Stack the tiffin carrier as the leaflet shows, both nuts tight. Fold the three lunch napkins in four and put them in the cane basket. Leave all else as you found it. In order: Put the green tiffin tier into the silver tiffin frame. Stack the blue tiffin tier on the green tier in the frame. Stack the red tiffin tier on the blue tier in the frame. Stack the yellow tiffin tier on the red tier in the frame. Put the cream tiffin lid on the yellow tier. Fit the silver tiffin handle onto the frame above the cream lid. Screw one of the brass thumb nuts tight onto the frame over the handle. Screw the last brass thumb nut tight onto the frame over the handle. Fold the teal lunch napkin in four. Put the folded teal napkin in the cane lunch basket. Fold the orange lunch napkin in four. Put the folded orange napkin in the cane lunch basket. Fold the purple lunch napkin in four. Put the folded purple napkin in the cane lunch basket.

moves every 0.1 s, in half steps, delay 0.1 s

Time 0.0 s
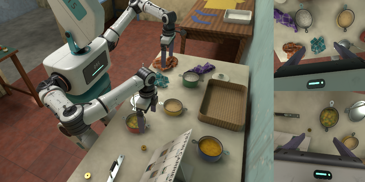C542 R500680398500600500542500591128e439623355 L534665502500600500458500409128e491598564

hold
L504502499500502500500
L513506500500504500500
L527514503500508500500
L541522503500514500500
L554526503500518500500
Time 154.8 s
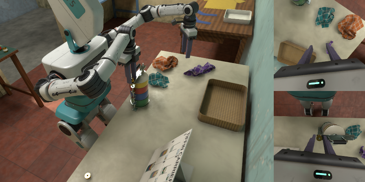C542 R481657448500600500536500593034e451605381 L561656504500600500483500599060e507608551

R500500500500400500500e500498500
R500500500500400500500
R500500500500408500500e508516501
R500502500500442500500
hold
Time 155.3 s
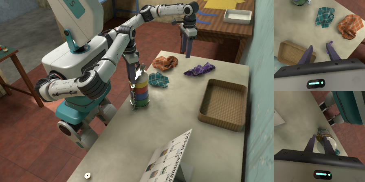C542 R481657448500600500448500585034e452607381 L561656504500600500483500599060e507608551

hold
R500500500498500499478
hold
hold
hold
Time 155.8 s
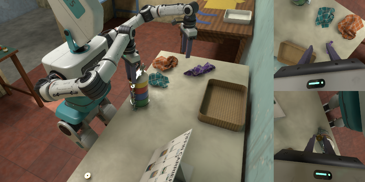C542 R481657449500600499446501584034e452607382 L561656504500600500483500599060e507608551

hold
hold
hold
hold
R500500500502546501500
R500500500502590501500
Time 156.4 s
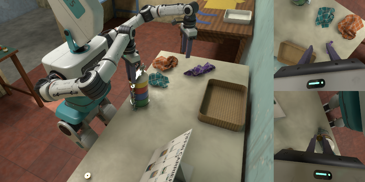C542 R481657448500600500459500591026e452607381 L561656504500600500483500599060e507608551

R500500500500602500500e485470501
R500500500500596500500
R500498500500560500500
R500498500500520500500
hold
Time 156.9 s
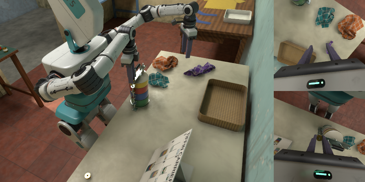C542 R481658448500600500523500597024e449601381 L561656504500600500483500599060e507608551

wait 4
R499496502
hold
hold
R499496502500546500500
R499496502500590500500
R502496501501604498500e480466504
R503496499501600498500
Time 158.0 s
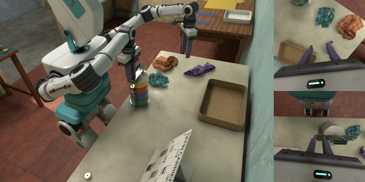C542 R481657448500600500575500566027e447597382 L561655504500600500483500599060e507608551

R502498501500564500500
hold
hold
hold
R503500503501500498510
hold
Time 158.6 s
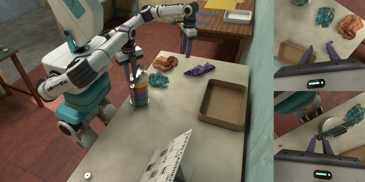C542 R481657448500600499586500551026e446595383 L561655504500600500483500599060e507608551

hold
hold
hold
R498500499
hold
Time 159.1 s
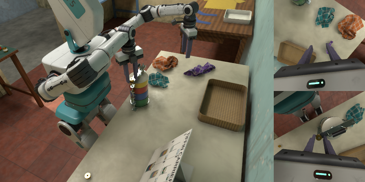C542 R481657449501600500586500550036e446595383 L561655504500600500483500599060e507608551

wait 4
R501502498
hold
hold
hold
R500492500
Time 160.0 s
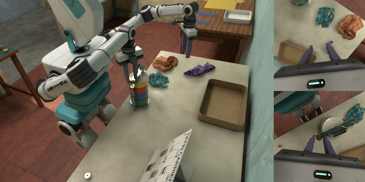C542 R481657448501600500586500551036e446595382 L561656504500600500483500599060e507608551

R498482499
R497470497
R497460491
R491464476
R484476461499500502503
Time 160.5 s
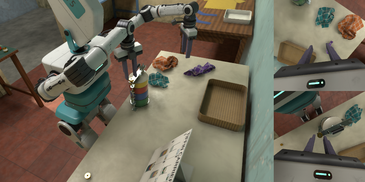C542 R480649444500600500586500551036e443592381 L561656504500600500483500599060e507608551

R475492441e466498451
R469506429500500500500
R467512422
R468516420500500500504
R467518422
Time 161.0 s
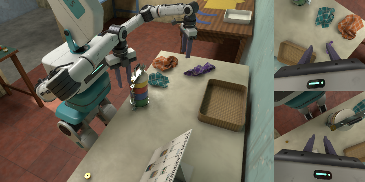C542 R472651426501600500586499551040e432596364 L561655504500600500483500599060e507608551

R466522423e447524442
R465528427e446524448
R465532429e443530449
R463538429499498502500
R462542430
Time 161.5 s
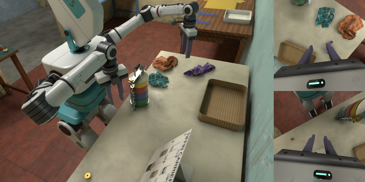C542 R462659406501600500586499551040e415605348 L561656504500600500483500599060e507608551

R463542433
R463540435
R463542435497498501500
R461542432e426540475
R461542432e418540479
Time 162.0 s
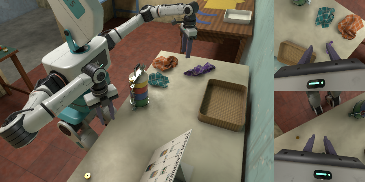C542 R452671387500600500585500552040e396617338 L561656504500600500483500599060e507608551

R461542432500498500500e420540488
R461544432
R461542432
R463542433497498501500
R463542435
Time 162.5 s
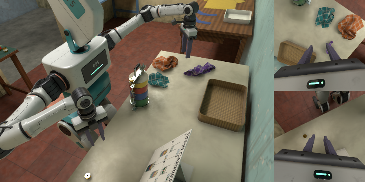C542 R441683368500600500584500554040e374629337 L561655504500600500483500599060e507608551

R463542435
R463542433500498500500
R468544439
R471546448
R478546463
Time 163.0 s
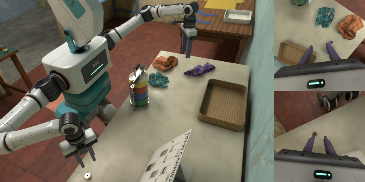C542 R432695351500600501584500555040e358636341 L561655504500600500483500599060e507608551

R487548477
R494546487
R497540495
R497528497498500499500
R499516497
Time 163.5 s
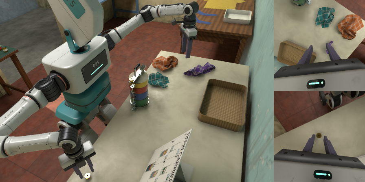C542 R430707347500600500584500555040e355638343 L561656504500600500483500599060e507608551

R500508500
hold
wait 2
R500502500
R500504500
R500508500
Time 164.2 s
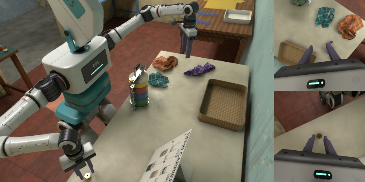C542 R430708347500600500584500555040e355638343 L561655504500600500483500599060e507608551

R498512499500500500497
R498514499
R500516500
R500516500
R500514500
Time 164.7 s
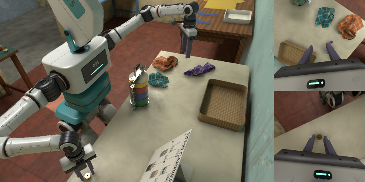C542 R430712347500600500584500555037e355638343 L561655504500600500483500599060e507608551

R501508498
R501504498
R500502500
hold
R500500500500500500463
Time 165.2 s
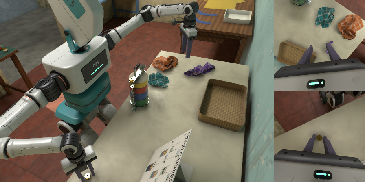C542 R430713347500600500584500555037e355638342 L561655504500600500483500599060e507608551

hold
hold
hold
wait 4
R499494502
R501484503
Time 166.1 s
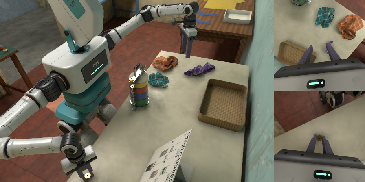C542 R430713347500600500584500555025e355638342 L561655504500600500483500599060e507608551

R506468502
R509454505500498500500
R515446513500494500500
R520442521500490500500
R529442533500486500500
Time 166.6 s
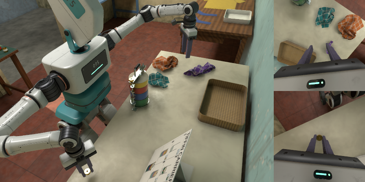C542 R432702349501600499582500557025e358637341 L561655504500600500483500599060e507608551

R536446544502482501500
R541448549501478503500e559474482
R542448552500476500500e564464485
R542448552500474500500e563466487
R542448552502474501500
